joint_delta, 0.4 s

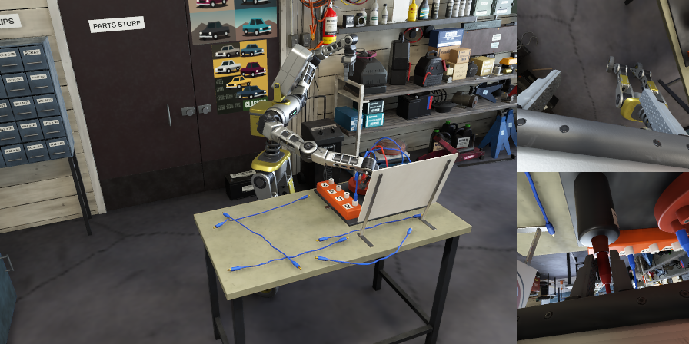R joints 75 24 -60 27 102 -68 -69, 681 -227 151, 35 59 -73, -86 50 -1, 21. L joints -4 133 34 84 135 -115 19, 326 360 520, 0 0 -100, 0 -100 0, 110. Torso joints 480. Base. Camera 904 -2089 1151, -39 80 -45, 91 42 -4

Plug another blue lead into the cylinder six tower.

R499562508580497475535500
